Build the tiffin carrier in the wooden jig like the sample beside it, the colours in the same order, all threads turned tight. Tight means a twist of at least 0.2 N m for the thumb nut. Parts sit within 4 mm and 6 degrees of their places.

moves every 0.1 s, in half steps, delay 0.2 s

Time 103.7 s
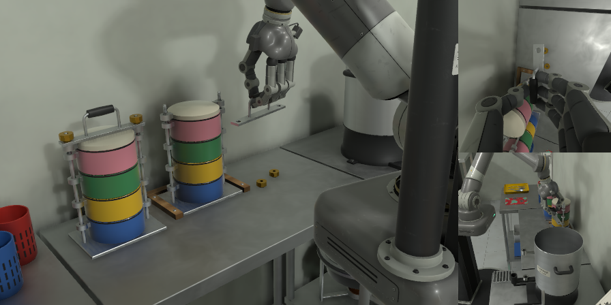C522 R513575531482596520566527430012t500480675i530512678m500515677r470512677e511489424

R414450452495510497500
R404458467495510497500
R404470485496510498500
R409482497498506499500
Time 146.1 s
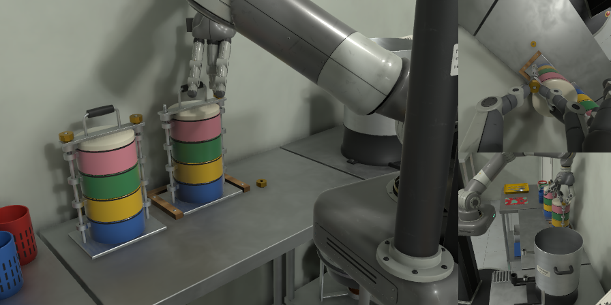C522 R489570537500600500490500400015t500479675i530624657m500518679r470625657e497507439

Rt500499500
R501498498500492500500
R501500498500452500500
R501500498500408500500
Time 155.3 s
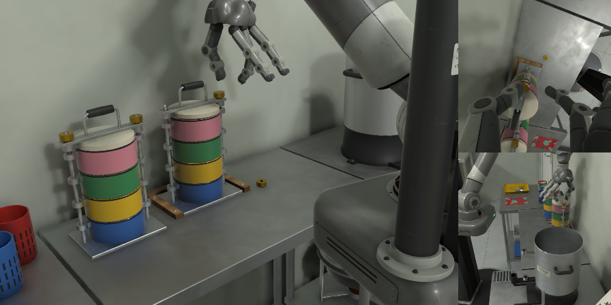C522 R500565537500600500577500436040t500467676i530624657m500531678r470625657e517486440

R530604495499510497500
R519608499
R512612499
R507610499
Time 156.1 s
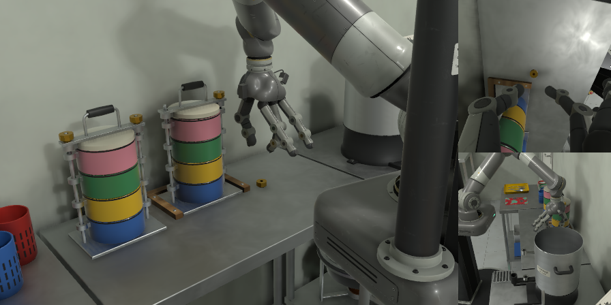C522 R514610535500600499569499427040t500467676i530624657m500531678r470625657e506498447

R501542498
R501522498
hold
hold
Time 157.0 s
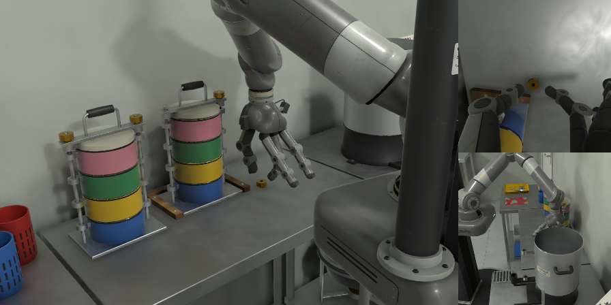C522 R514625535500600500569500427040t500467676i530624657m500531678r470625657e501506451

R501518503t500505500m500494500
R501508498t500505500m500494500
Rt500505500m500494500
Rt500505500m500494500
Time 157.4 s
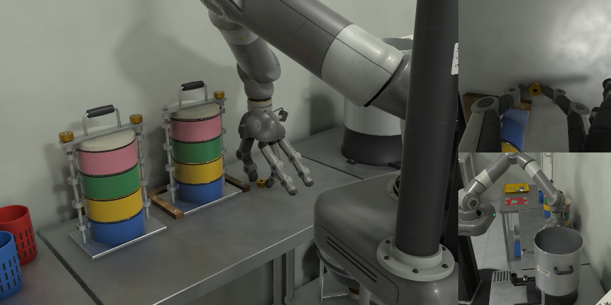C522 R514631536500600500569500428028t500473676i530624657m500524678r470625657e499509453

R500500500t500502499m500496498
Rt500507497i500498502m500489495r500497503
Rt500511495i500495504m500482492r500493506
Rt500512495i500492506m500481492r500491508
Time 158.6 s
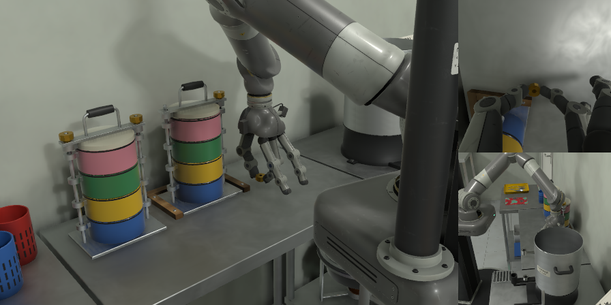C522 R513628535500600500570500428019t500477675i530609668m500520678r470606671e501506451

R497394455498476499500i500494503
R495398445498472499500i500494503
R489402440498472499500
R473406440498472499500i500496502
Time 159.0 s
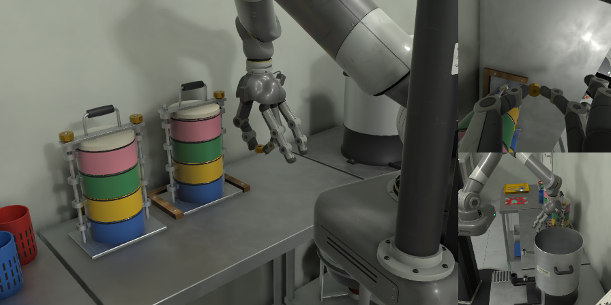C522 R513603529500600500578500437019t500477675i530601673m500520678r470608671e510492439

R456410447498472499500
R434420458498472499500
R416428467498470499500
R402440475498470499500
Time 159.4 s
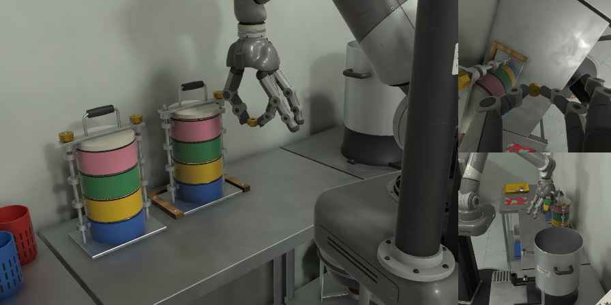C522 R507582516499600500589501455019t500477675i530596675m500520678r470608670e525480424

R396450483498472499500
R391462492498478499500
R390470498500486500500
R399480503
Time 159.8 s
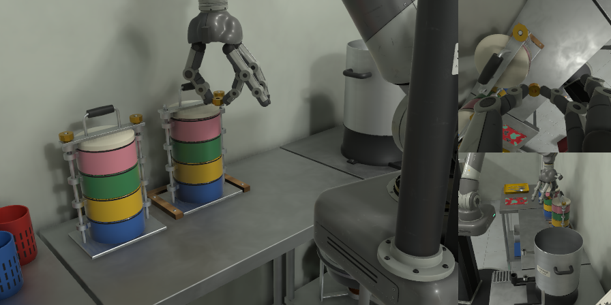C522 R487568510500600500597500476019t500477675i530596675m500520678r470608670e525479422

R413490506
R437502512
R463510514
R484508509
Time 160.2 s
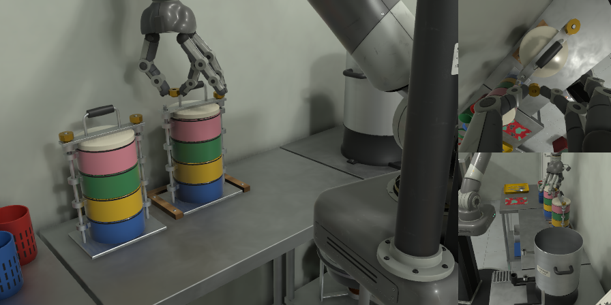C522 R465564511502600500598499482019t500477675i530596675m500520678r470608670e514487426

hold
hold
hold
R502500501499500502500
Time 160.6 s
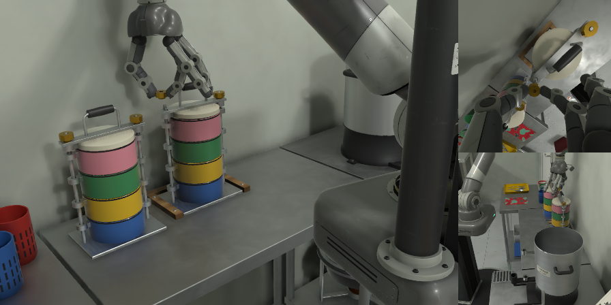C522 R459565513501600500598499482019t500477675i530596675m500520678r470608670e510490429

R502504501
R503506504
R502508505
R502508505
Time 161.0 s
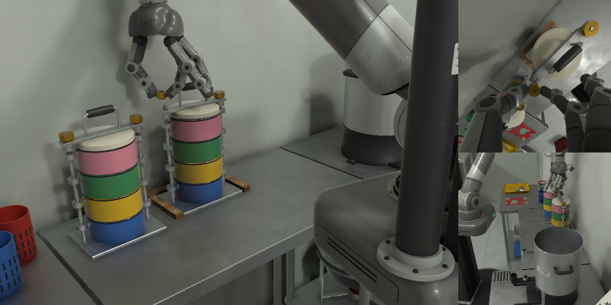C522 R459566513500600500598500482019t500477675i530596675m500520678r470608670e511490429

R503508504
R503506504
R503506504
R502508505
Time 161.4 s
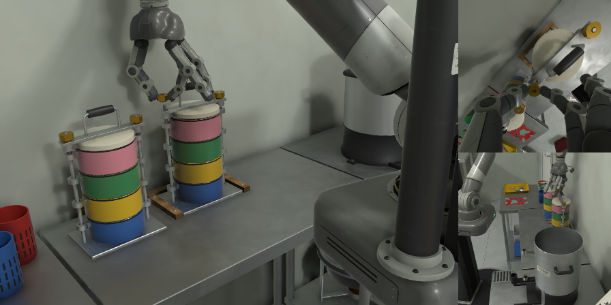C522 R460568514500600500598500482019t500477675i530596675m500520678r470608670e510491429

R503510504
R502510501
R500510500
R500510500
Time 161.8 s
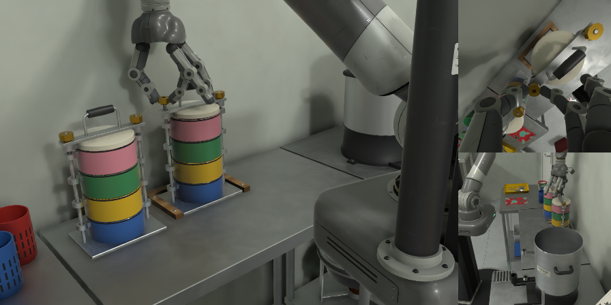C522 R460569515500600500598500482019t500477675i530596675m500520678r470608670e510491430

R500510500
R501510498
hold
R500500500
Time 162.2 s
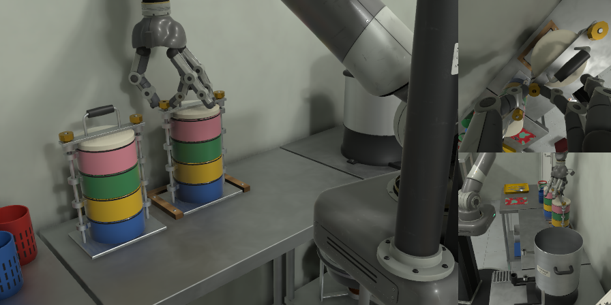C522 R460572515500600500598500482019t500477675i530596675m500520678r470608670e509492430

R500500500
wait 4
R500500500500548500500
R500502500500598500500
R499502497500614500500
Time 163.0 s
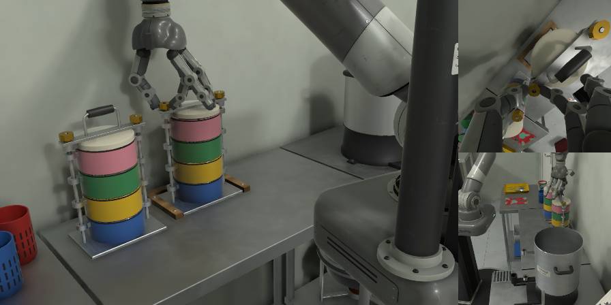C522 R460572514500600500598500482019t500477675i530596675m500519678r470608670e509492429

R498502499500614500500
R498502499500614500500
R498500499500608500500
R498500499500566500500
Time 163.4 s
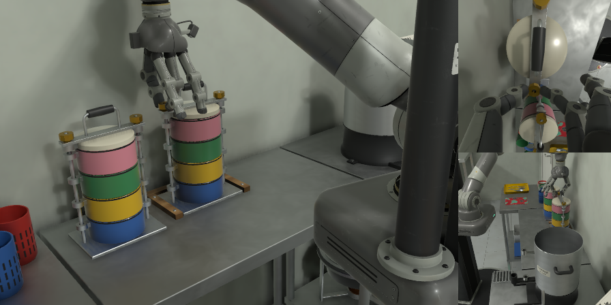C522 R460572514500600500554500416019t500477675i530596675m500519678r470608670e501500424

R498502499500520500500
hold
hold
Rt500506498m500491497
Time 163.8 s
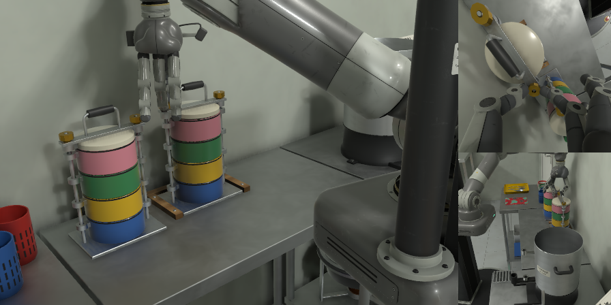C522 R460572514500600500505500400019t500477675i530596675m500519678r470608670e495507422

Rt500499500m500499500
Rt500498500m500501500
R500500500500500500500t500498500m500503500
Rt500497500m500504500
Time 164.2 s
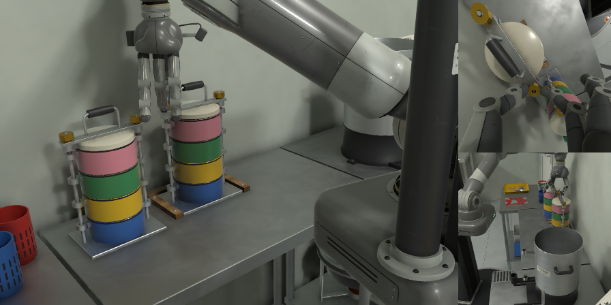C522 R460572514500600500505500400022t500475676i530596675m500520678r470608670e495507422

Ri500502499m500504500r500501499
Rt500498500i500504498r500502499
Rt500499500i500515492m500502500r500509494
R502498501500492500500i500519489r500511492
R502494501500476500500r500511491
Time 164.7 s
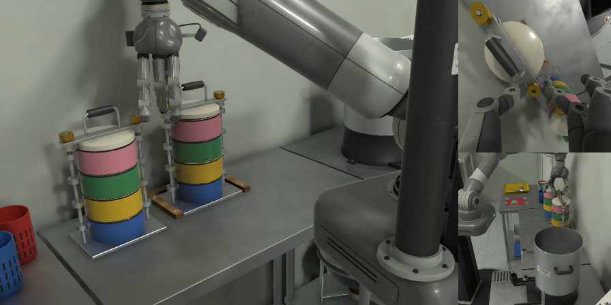C522 R460572514500600500505500400028t500472676i530596675m500524678r470608670e495507422

R501486503500450500500i500514490r500509493
R502480501500418500500i500510493r500505496
R500480500500424500500i500507495r500504496
R500490500500462500500i500503497
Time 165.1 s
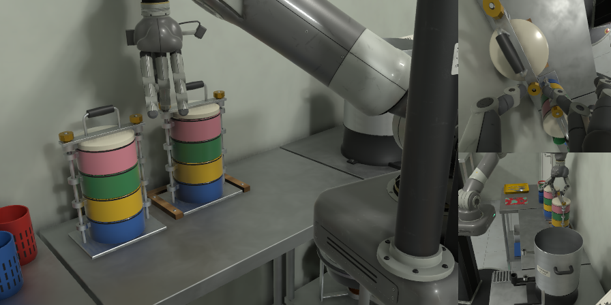C522 R460571514500600500526500403030t500472676i530617663m500526678r470620661e498504423

Ri500501499r500502498
R500500500i500501498
Ri500504496
hold
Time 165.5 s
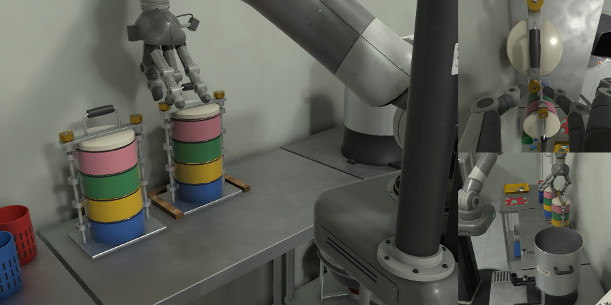C522 R460569514500600500558500418030t500472676i530623659m500526678r470623658e502498425

R500500500500494500500t500504500i500504497m500496500
R500500500500458500500t500505500m500495500
R502500501500420500500t500505500m500495500
R502500501500402500500t500505500m500496500
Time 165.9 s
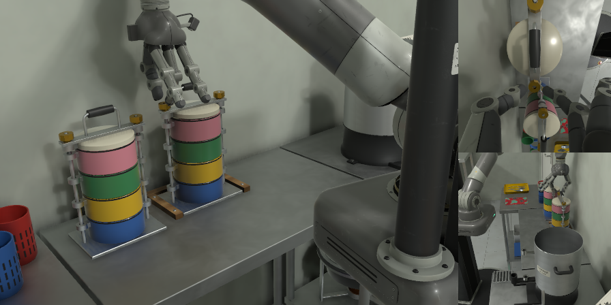C522 R460569514500600500559500419029t500472676i530622659m500525678r470624657e503498425

R500500500500400500500t500506498i500498501m500491497r500498502
R500502500500402500500t500502500i500500499m500498500r500501500e529474518
R500504500500410500500t500505499i500499501m500493498r500498502
R500504500500444500500t500499501i500502499m500503501r500500499
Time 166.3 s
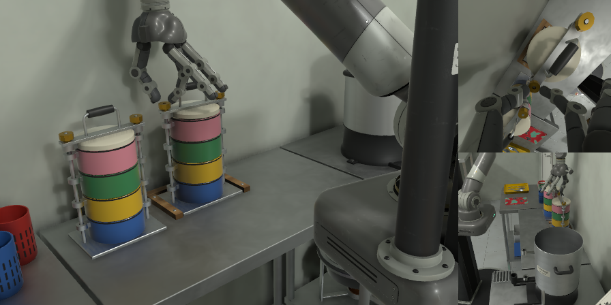C522 R460569514500600500597500476016t500479675i530624658m500518678r470624657e510491430

Rm500503501
Rt500498501r500504497
Rr500503497
Rr500504496
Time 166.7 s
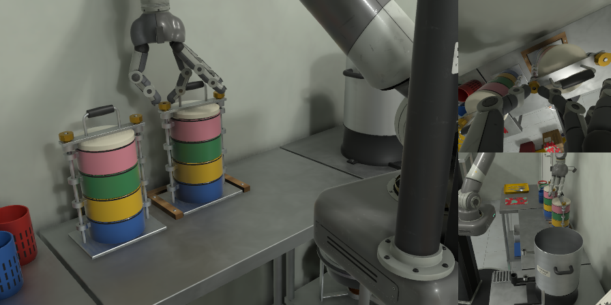C522 R460569515500600500598500520014t500480675i530625657m500517677r470620661e513488432

R500504500
R501510498500508500500r500501499
R501510498500546500500
R500510500500588500500
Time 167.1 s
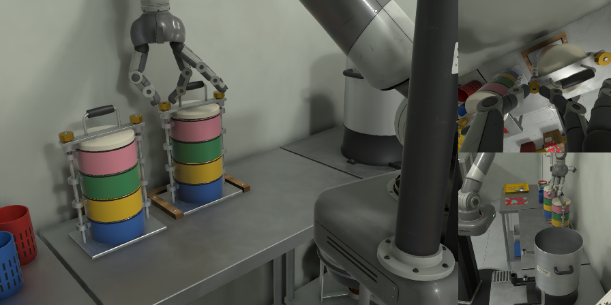C522 R460570515500600500598500519016t500479676i530625657m500518678r470624657e513488432

R500510500500608500500
R500508500500612500500e457542470
R500508500500612500500
R499508502500612500500m500499500
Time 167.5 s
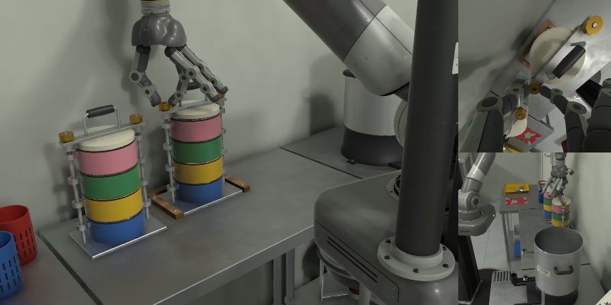C522 R460570514500600500593500464017t500479676i530625657m500520678r470624657e508492428

R502508501498612499500
R502506501498608499500m500498500
R500504500499586497500
R500502500500564500500
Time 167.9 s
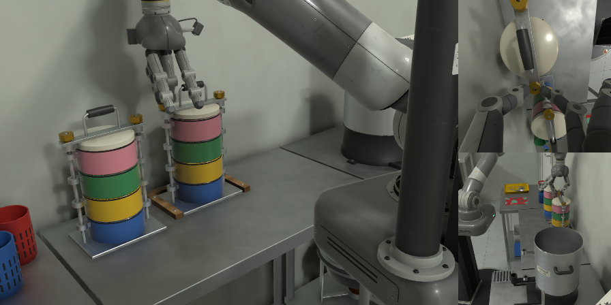C522 R460571514499600500534501406018t500479676i530625657m500520678r470624657e499502423

R500502500500554500500m500497500
R502500501500548500500e467554498
R501494503500496500500e481530501
R499488502500432500500m500497499
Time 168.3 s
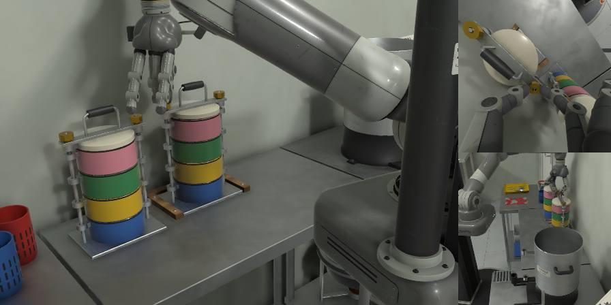C522 R460570514500600500479500402018t500478676i530625657m500520678r470624657e493511421

R502488501498398499500t500502500
R502498501500390500500t500501500m500499500
R500502500500390500500m500501500
R501500498500390500500
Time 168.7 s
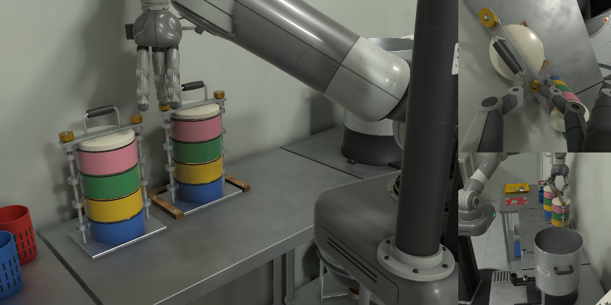C522 R460569514500600500516500401015t500479676i530625657m500517678r470624657e495508422

R502498501500390500500
R500498500500392500500
R500502500500392500500
R500510500502398501500
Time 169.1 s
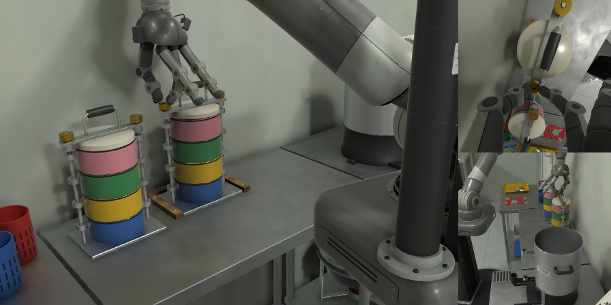C522 R460569514500600500585500448015t500479676i530625657m500518678r470624657e504496426

R500512500502468501500
R500510500500556500500e474524484
R500512500500602500500e455542474
R500510500500614500500t500499500
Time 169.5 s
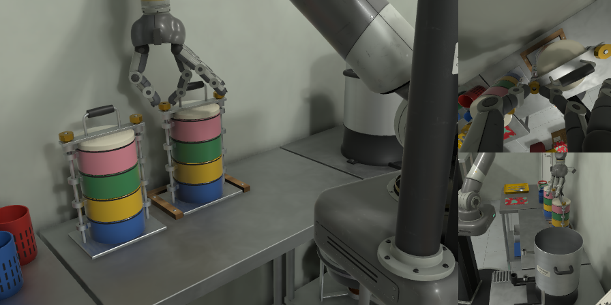C522 R460570514500600500600500505016t500479676i530625657m500518678r470624657e510490430

R500508500500614500500
R498508499498614499500
R498508499498612499500
R499506502500612500500
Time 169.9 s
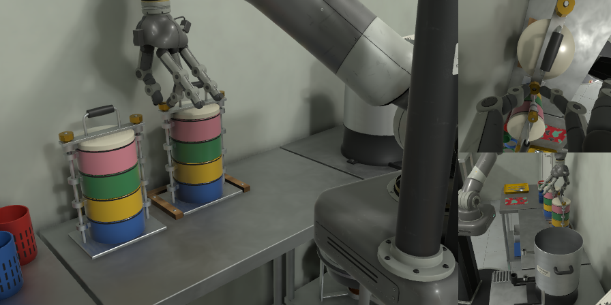C522 R460571514500600501573501432017t500479676i530625657m500519678r470624657e502499424

R497504501500614500500t500501500
R498500499500608500500
R500492500500536500500m500497500e485524499
R500486500500446500500
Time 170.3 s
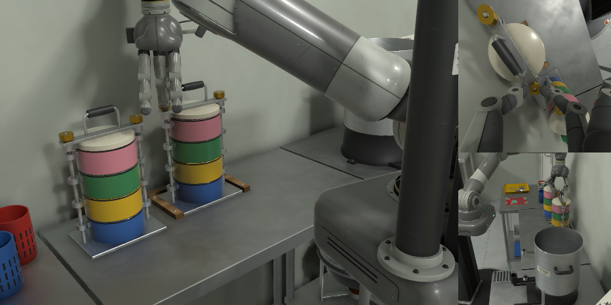C522 R460571514500600500497500400019t500478676i530625657m500520678r470624657e493511422

R502488501500402500500m500496499
R502496501500392500500m500499500
R498502499500390500500m500501500
R498500499500390500500
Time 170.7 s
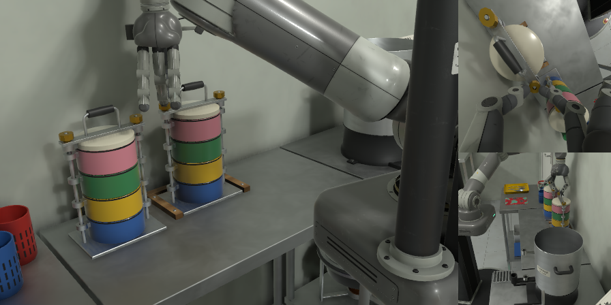C522 R460569514500600500516500401016t500479676i530625657m500518678r470624657e495508422

R500498500500392500500
R502498501500392500500
R501504503500390500500
R500510500500398500500
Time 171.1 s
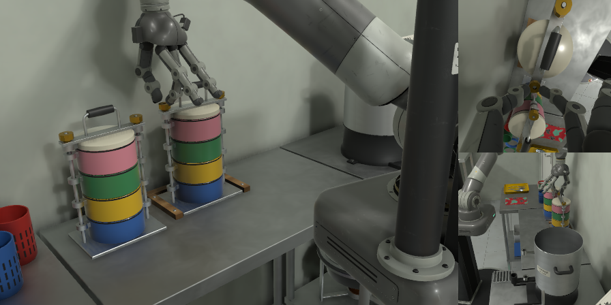C522 R460569514500600500585500447016t500479676i530625657m500519678r470624657e504497426

R500512500500468500500
R500510500500556500500
R498510499500602500500e459540471
R499510497500614500500e452548470
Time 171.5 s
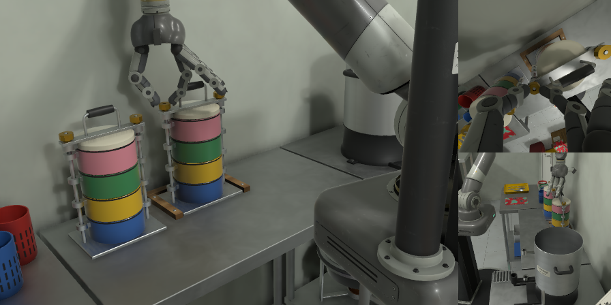C522 R460570515500600500600500506017t500479676i530625657m500519678r470624657e510491430

R499508497500614500500m500498500e453550473
R500506500500614500500e455554478
R500506500500614500500m500497499
R498506499500614500500t500501500m500496499
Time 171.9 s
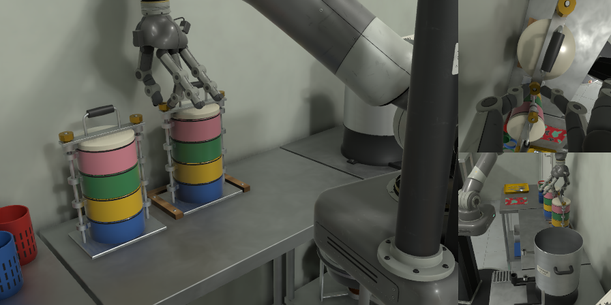C522 R460571514500600500573500432019t500479676i530625657m500521679r470624657e501499425

R498502499500612500500
R497498501500606500500m500495499
R497492501500536500500
R499486502500448500500t500502500m500494499
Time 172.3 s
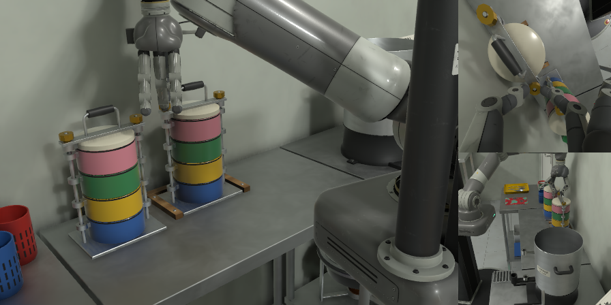C522 R460571514500600501497501400019t500478676i530625657m500521679r470624657e492512421

R502488501499402502500m500494498
R502496501499392502500t500501500m500497499
R500500500500390500500t500499500m500501500
R500500500501390498500t500499500
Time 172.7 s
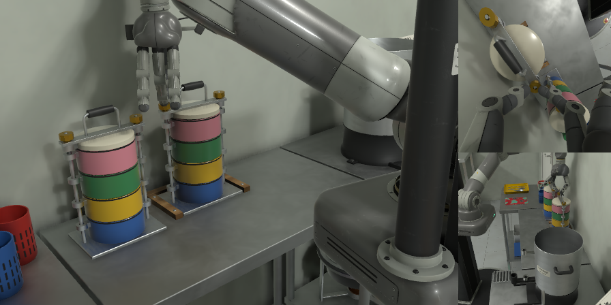C522 R460569515500600500516500401014t500480676i530625657m500517678r470624657e495508423

R500498500500392500500m500502500e535460516
R500498500500392500500
R500504500500390500500m500501500
R500510500500396500500
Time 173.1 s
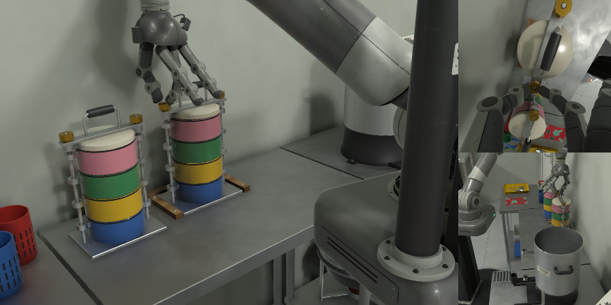C522 R460569515500600500585500447015t500479676i530625657m500517678r470624657e504497426

R500512500500468500500
R500512500500558500500
R498512499500602500500m500501501
R498508499500612500500
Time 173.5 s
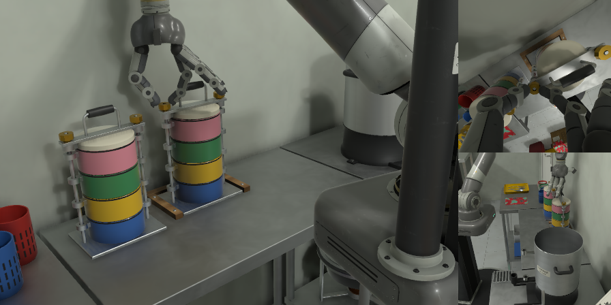C522 R460570515500600500600500506016t500479676i530625657m500518677r470624657e510491430

R498508499500614500500e453552473
R498508499500614500500t500501500e450558474
R498508499500614500500
R498506499500614500500m500497500
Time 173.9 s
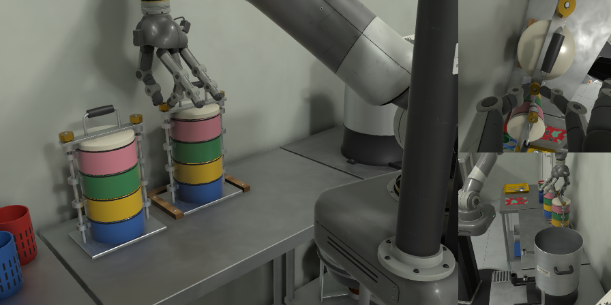C522 R460571515500600500574500432018t500479676i530625657m500520678r470624657e501499425

R498502499500614500500
R497498501500606500500m500496500
R497492501500536500500m500495499
R498486499500450500500t500502499
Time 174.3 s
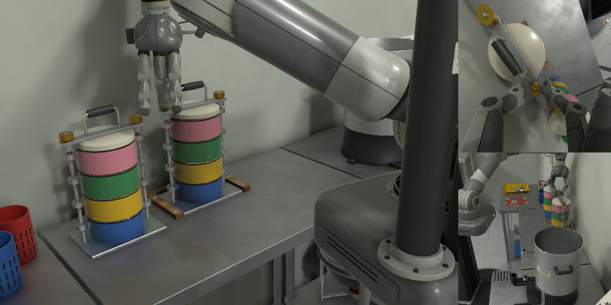C522 R460571515500600500497500400020t500478676i530625657m500522679r470624657e492512422

R500486500501440503500m500494498
R500494500501474503500t500501500m500497499
Rt500499500m500501500
hold
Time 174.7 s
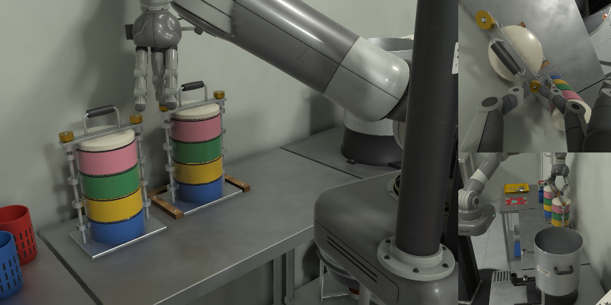C522 R460569515500600500501500400015t500479676i530625657m500518678r470624657e494510422

hold
Rm500501500
R500500500500482500500
R503498499500438500500
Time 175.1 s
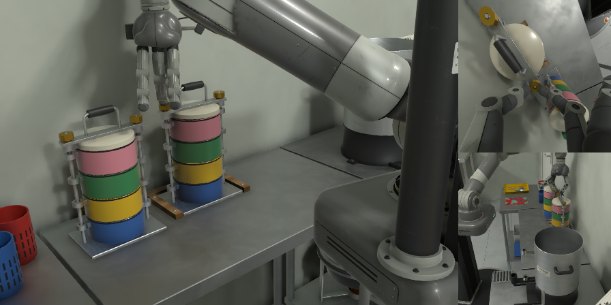C522 R460569515500600500506500400016t500479676i530625657m500518678r470624657e494509422

R504498500500404500500
R503498499501392498500
R500500500501390498500
R500500500500392500500
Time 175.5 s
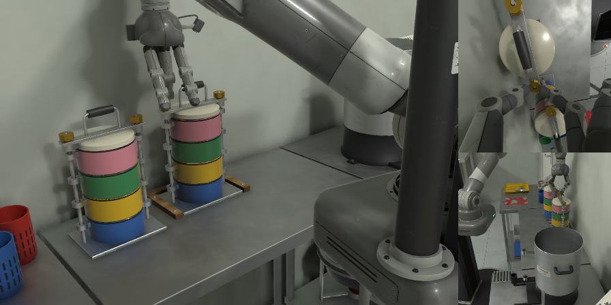C522 R460569515500600500547500412016t500479676i530625657m500518678r470624657e498503423

R502500501500392500500
R500506500500390500500e533470522
R498512499500426500500
R500514500500514500500
